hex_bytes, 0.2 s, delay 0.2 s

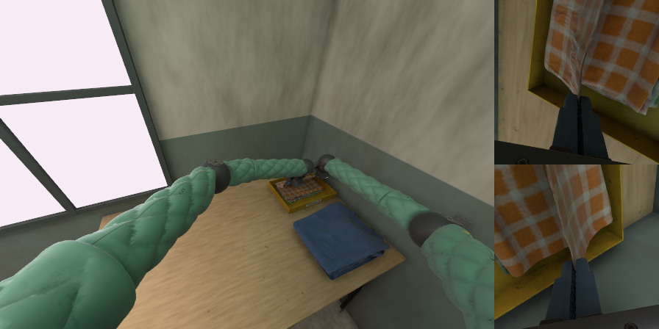R 444 718 884, 10 84 53, -34 -47 82, 2. L 238 717 800, -26 88 40, 33 47 -82, 2. Base. Head 8 35. Camera 821, 0 58 81, 100 0 0

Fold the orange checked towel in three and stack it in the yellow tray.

80572B81F800800800F3F7F68D58267DF80C7FFFFF800800800800800
